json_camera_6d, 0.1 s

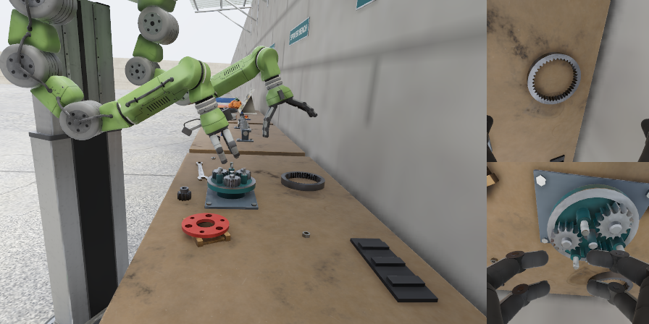R -37 -9 860, 38 88 28, -18 -23 96, 38, tips 19 -27 131, 18 27 131, -18 28 131, -18 -28 131. L 168 -126 1077, 38 91 17, 92 -39 5, 126, tips 19 93 134, 18 -93 134, -18 -93 134, -18 93 134. Base. Camera 346, 5 -96 -26
{"right": {"position": [-0.037, -0.009, 0.860], "rotation": [-0.908, 0.413, -0.076, -0.182, -0.226, 0.957], "gripper": 0.038, "thumb": [0.019, -0.027, 0.131], "index": [0.018, 0.027, 0.131], "middle": [-0.018, 0.028, 0.131], "ring": [-0.018, -0.028, 0.131]}, "left": {"position": [0.168, -0.126, 1.077], "rotation": [-0.116, -0.139, 0.983, 0.918, -0.392, 0.053], "gripper": 0.126, "thumb": [0.019, 0.093, 0.134], "index": [0.018, -0.093, 0.134], "middle": [-0.018, -0.093, 0.134], "ring": [-0.018, 0.093, 0.134]}, "base": [0.000, 0.000, 0.000]}

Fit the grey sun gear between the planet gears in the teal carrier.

{"right": {"position": [-0.036, -0.008, 0.861], "rotation": [-0.907, 0.413, -0.077, -0.184, -0.225, 0.957], "gripper": 0.037, "thumb": [0.019, -0.027, 0.131], "index": [0.018, 0.027, 0.131], "middle": [-0.018, 0.028, 0.131], "ring": [-0.018, -0.028, 0.131]}, "left": {"position": [0.169, -0.125, 1.078], "rotation": [-0.116, -0.139, 0.983, 0.919, -0.391, 0.053], "gripper": 0.126, "thumb": [0.019, 0.092, 0.134], "index": [0.018, -0.093, 0.134], "middle": [-0.018, -0.093, 0.134], "ring": [-0.018, 0.093, 0.134]}, "base": [-0.004, -0.002, 0.000]}
